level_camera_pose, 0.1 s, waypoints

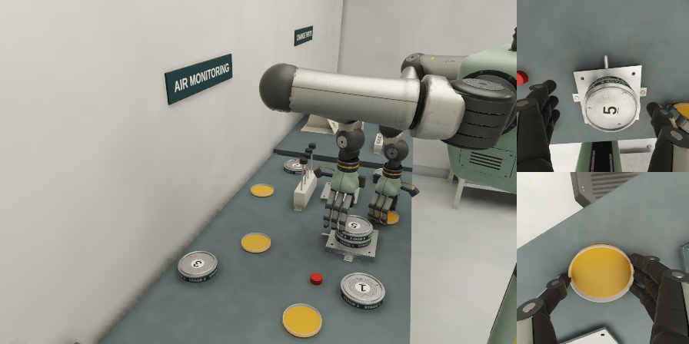R 427 661 1046, 0 100 -1, -70 -1 -71, 85, tips 0 -54 145, 23 44 147, 0 49 147, -23 44 147. L 246 574 911, 0 100 -1, 52 1 85, 124, tips 0 72 145, 23 -70 147, 0 -70 146, -23 -70 147. Base. Camera 681, 0 43 90, 100 1 0
R607665512500600499430499429085t500500500i500500500m500500500r500500500 L562643478500600499552501585124t500500500i500500500m500500500r500500500 B500500500

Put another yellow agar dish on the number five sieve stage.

R606665512500600499430499429071t500512500i500493500m500491500r500493500 L554642477500600499552501585124i500501500m500499500 B500499500
